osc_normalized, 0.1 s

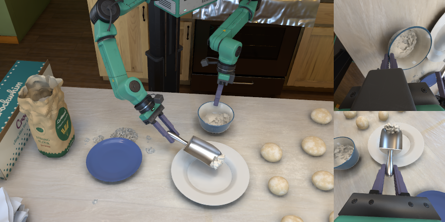R 486 -459 87, 65 28 -71, 27 -96 -13, 21. L 448 -198 74, 6 -25 -97, 63 -74 23, 4. Camera 1073 -993 966, -55 47 -69, 65 76 0

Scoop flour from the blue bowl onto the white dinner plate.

[-0.003, 0.044, 0.043, 0.039, 0.071, -0.072, 0.99, 0.000, 0.000, 0.000, 0.000, 0.000, 0.000, 1.00]
